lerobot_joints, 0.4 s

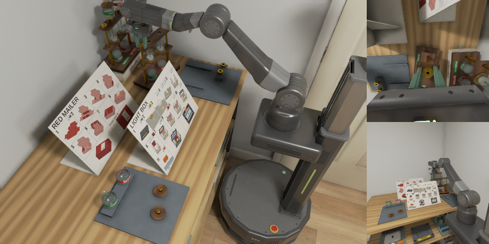R joints 0 60 24 0 95 88, 775 -66 272, 0 0 -100, 100 3 0, 26. Torso joints 534. Base. Camera 162 1042 1165, 22 -61 -76, -94 -34 0
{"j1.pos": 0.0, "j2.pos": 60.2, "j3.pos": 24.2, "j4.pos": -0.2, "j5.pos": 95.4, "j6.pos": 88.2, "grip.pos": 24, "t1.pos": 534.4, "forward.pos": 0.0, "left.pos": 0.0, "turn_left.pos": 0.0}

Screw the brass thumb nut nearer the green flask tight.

{"j1.pos": -0.1, "j2.pos": 60.3, "j3.pos": 24.1, "j4.pos": -0.2, "j5.pos": 95.5, "j6.pos": 95.6, "grip.pos": 15, "t1.pos": 534.3, "forward.pos": 0.0, "left.pos": 0.0, "turn_left.pos": 0.0}
